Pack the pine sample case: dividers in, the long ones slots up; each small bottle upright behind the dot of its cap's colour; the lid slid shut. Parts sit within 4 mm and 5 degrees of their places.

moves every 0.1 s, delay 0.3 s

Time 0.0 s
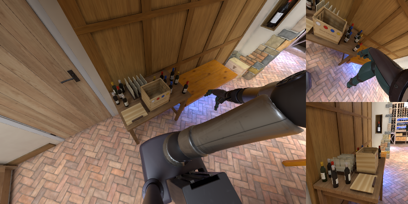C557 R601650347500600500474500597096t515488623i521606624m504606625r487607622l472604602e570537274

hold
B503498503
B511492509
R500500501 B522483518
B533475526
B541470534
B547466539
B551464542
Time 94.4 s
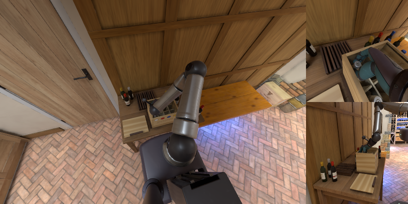C557 R501704373465591522554500584021t513531622i524563624m505570625r490542557l478541552e555587349

R531469523498496496500t503495500i502504500r500500505l501500503e518456467
R542474536496493494500t503501501i503497501
R550477545495491492500i503497501
R554484546494489491500t499506501
R552490547494489490500t499505500
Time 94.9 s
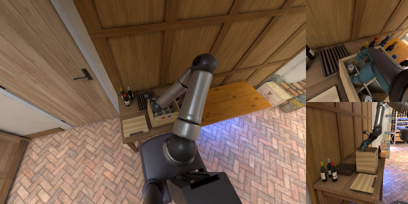C557 R507692374467592521553500585056t514508624i520581624m506577625r490539564l478540558e558572341

R552495547495489490500t499505500
R551499547495489489500t500507499i500496500m500497499l500500499
R551504546496489489500t501517497i500491499m500492498r500500497l500500497
R550508546496488489500t500501500i501500500m500501500r500500501l500499500
R550512545497488489500t500496501i500503500r500500501
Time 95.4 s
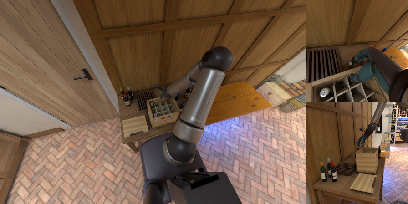C557 R526687392476597511542500591048t515514625i523578625m506577625r490540566l479540560e560560331

R550514545497489488500
R548515543498489488500
R545516541498490489500
R537518533499493492500
R527519523499496495500
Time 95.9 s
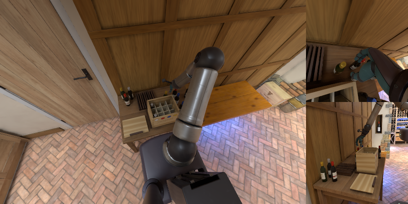C557 R547691410490599502527501596044t515518625i524576625m506577625r490540566l479539559e555564336

R516515513500498497500
hold
hold
hold
hold
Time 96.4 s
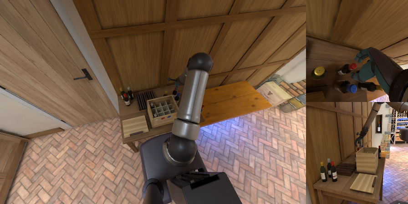C557 R561698422500600499518501598045t515517625i523577625m506577625r490540566l479539560e553574343

hold
hold
hold
R499499498
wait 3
R500508500t500507499i500495500m500495500
R500516501t500513500i500489501m500489501
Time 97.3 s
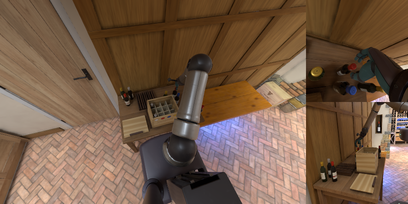C557 R562699423500600500517500598045t515517625i523577625m506577625r490540566l479539560e553575344

R500520501500500501500t500513500i500489500m500489500
R500518500t500511500i500488500m500488500
R500512499t500502499i500497499m500498499
Rt501510497i499494499m500495498r500500498l500501498
Rt502522492i498490497m500491496r500500497l501500497
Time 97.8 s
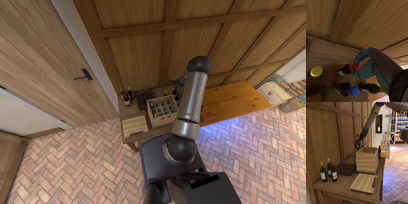C557 R562703423500600499517501598023t515529625i523566626m506567625r490540566l479539560e554578345

Rt503528489i498485495m499487495l501500497
Rt503527489r500500497l501501497
Rt503528489i498484495m499487495r500500497l501500497
Rl500500498
Rr500500497l500500498
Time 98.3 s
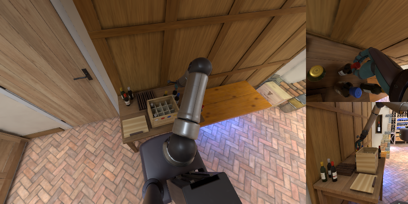C557 R562705424500600500517500598015t515532624i523563625m506563624r490540563l479539557e556581346

R500499499t503528488m500488495l500500498
R500492499
R499482498r500501498l500501498
R497465495501498500500
R495449491502496499500
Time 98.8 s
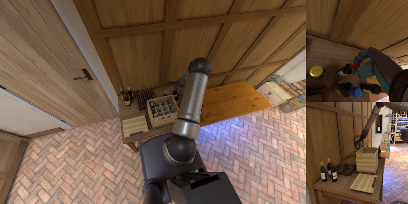C557 R562705424500600500517500598015t515532624i524563626m505562624r490540559l479539553e556581346

R492440485503490499500i497484494r500501499l500501499
R490436482503484499500
R489437480503480500500
R489438480504477500500t503527489r499501499l500501500
R489439480504476500500
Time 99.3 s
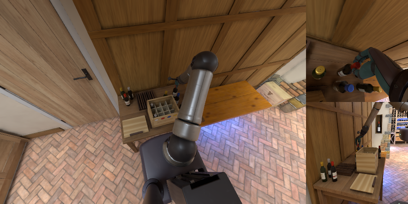C557 R560690421500600502511498599015t515533624i523563626m505562625r490541557l478541551e556570340

R488440479505475500500e529473454
R487442477505475501500e525476454
R484444473505475502500e523479454
R482448468505476502500e521482454
R479453464504476502500
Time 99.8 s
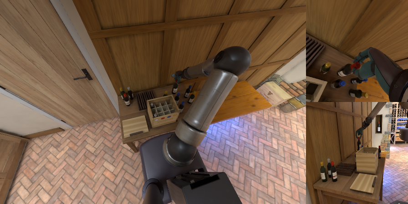C557 R555667414499600507481493598015t515532624i523563626m505562625r490542556l478542551e567556323

R476460459504476502500
R473467455504475502500
R470476451504475503500
R469484449504475504500
R468492448503476504500
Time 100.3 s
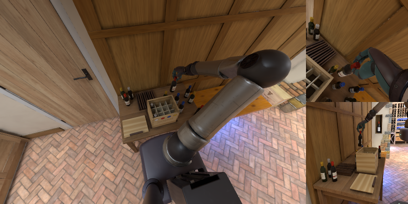C557 R548648401495599512450487586015t515532624i523563626m505562625r490542556l478542551e575548305

R468499447503476504500
R468505447503475504500
R468509447503476504500t502527489i498483493r500501499
R470511450503479504500
R472511454502484503500
